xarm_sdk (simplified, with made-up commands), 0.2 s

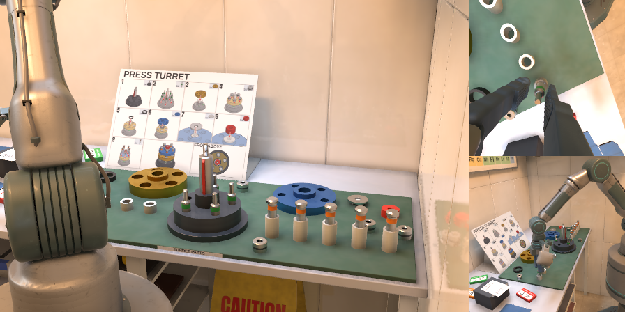R 379 450 73, 0 1 -100, -88 48 0, 31. Base. Camera -405 -563 556, 80 50 -34, 53 -85 -1
arm.set_servo_cartesian([378.7, 450.2, 73.2, 179.8, 0.3, -118.7])
arm.set_gripper_position(293)
base.move(0.0, 0.0, 0.0)

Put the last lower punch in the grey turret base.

arm.set_servo_cartesian([379.4, 450.1, 58.7, 180.3, 0.4, -118.7])
arm.set_gripper_position(226)
base.move(0.1, 0.0, 0.0)
